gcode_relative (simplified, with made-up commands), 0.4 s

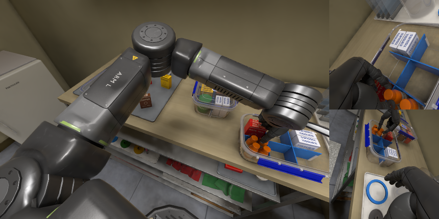R 460 -480 1021, 0 1 -100, 26 97 1, 96, tips 15 -12 123, 21 106 124, 4 106 125, -13 107 122, -28 104 102. L 475 -89 941, -2 2 -100, -96 27 2, 11, tips 15 -24 125, 22 -56 126, 6 -43 74, -10 -40 66, -22 -39 60. Base. Head 34 43. Camera 102 43 1336, 55 41 -73, 55 -83 -5

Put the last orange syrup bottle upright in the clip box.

T2 G91 G1 X-0.7 Y0.2 Z-8.9 A0.0 B0.0 C0.0 S0.0
